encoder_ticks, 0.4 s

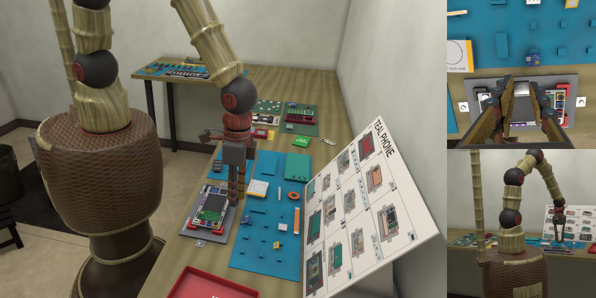R joints 63 11 37 96 -1 35 -20, 264 -462 65, 0 -1 -100, -67 -74 1, 23. Torso joints 209. Camera -65 -991 577, 42 75 -51, 88 -48 2
2765,2174,2471,3140,2039,2449,1819,23,209

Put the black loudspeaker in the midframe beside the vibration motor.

2709,2112,2504,3225,2046,2398,1870,19,209
